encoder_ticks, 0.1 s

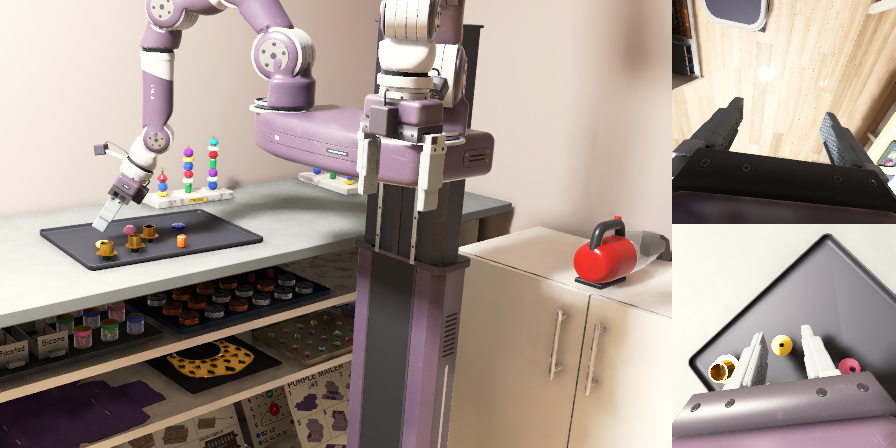R joints 61 35 62 83 156 32 0, 293 -506 60, 42 -32 -85, -60 -80 0, 43. L joints 34 12 12 119 0 37 -34, 325 365 308, 0 0 -100, 0 100 0, 94. Torso joints 869. Base. Camera 1077 1025 534, -67 -69 -26, -72 69 5
2741,2441,2753,2993,3822,2411,2050,43,2432,2180,2189,3406,2048,2465,1664,94,869,0,0,2048

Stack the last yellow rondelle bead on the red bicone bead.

2725,2447,2753,2990,3822,2415,2056,43,2432,2180,2189,3406,2048,2466,1663,94,869,0,0,2048
